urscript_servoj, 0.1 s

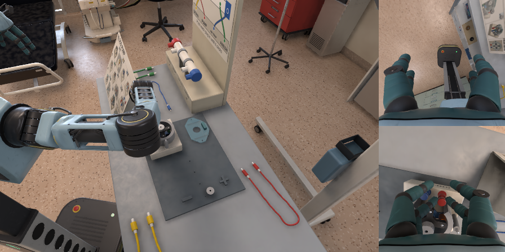R joints 29 105 -48 124 -79 71 159, 303 -385 95, -13 13 -98, 74 68 -1, 29, tips 18 -23 131, 19 23 131, -19 14 130, -19 -15 130. L joints 105 35 -73 94 -75 114 -26, 446 138 356, 0 0 -100, 0 -100 0, 112, tips 19 66 131, 19 -66 131, -19 -66 131, -19 66 131. Torso joints 738. Base. Camera -233 -677 848, 62 10 -78, 16 -99 0
servoj([0.5013, 1.8288, -0.8375, 2.1708, -1.3727, 1.2474, 2.7681]) # right
rq_move(189) # right
set_thumb([0.018, -0.023, 0.131]) # right
set_index([0.019, 0.023, 0.131]) # right
set_middle([-0.019, 0.014, 0.130]) # right
set_ring([-0.019, -0.015, 0.130]) # right
servoj([1.8279, 0.6180, -1.2659, 1.6446, -1.3067, 1.9979, -0.4535]) # left
rq_move(0) # left
set_thumb([0.019, 0.066, 0.131]) # left
set_index([0.019, -0.066, 0.131]) # left
set_middle([-0.019, -0.066, 0.131]) # left
set_ring([-0.019, 0.066, 0.131]) # left
set_torso([0.738])
set_base([0.000, 0.000, 0.0000])

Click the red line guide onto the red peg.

servoj([0.4890, 1.8164, -0.8474, 2.1648, -1.3915, 1.2315, 2.7703]) # right
rq_move(190) # right
set_middle([-0.019, 0.002, 0.125]) # right
set_ring([-0.019, -0.002, 0.125]) # right
set_base([0.000, 0.000, 0.0002])
